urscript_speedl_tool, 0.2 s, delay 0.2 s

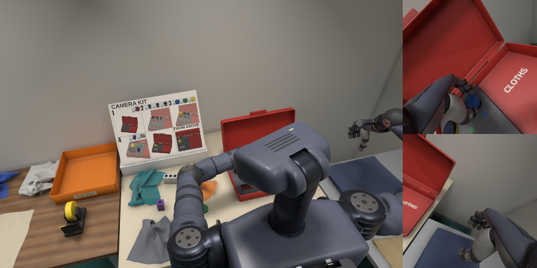R 588 752 791, 0 100 0, -4 0 100, 60, tips 15 10 124, 21 84 125, 4 84 125, -13 85 122, -27 86 109. L 210 918 853, 0 100 1, -6 1 -100, 25, tips 14 -26 124, 24 -66 124, 7 -66 125, -10 -43 56, -22 -42 51. Base. Camera 977, -4 64 76, 100 7 0

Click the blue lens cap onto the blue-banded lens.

speedl(in_tool([0.000, 0.000, 0.000, 0.00, 0.00, 0.00]), a=5) # right
rq_move(96) # right
set_thumb([0.000, 0.000, 0.000]) # right
set_index([0.000, 0.000, 0.000]) # right
set_middle([0.000, 0.000, 0.000]) # right
set_ring([0.000, 0.000, 0.000]) # right
set_little([0.000, 0.000, 0.000]) # right
speedl(in_tool([0.001, 0.000, 0.006, 0.00, 0.00, 0.00]), a=5) # left
rq_move(229) # left
set_thumb([0.000, 0.000, 0.000]) # left
set_index([0.000, 0.000, 0.000]) # left
set_middle([0.000, 0.000, 0.000]) # left
set_ring([0.000, 0.000, 0.000]) # left
set_little([0.000, 0.000, 0.000]) # left
set_base([0.000, 0.000, 0.00])
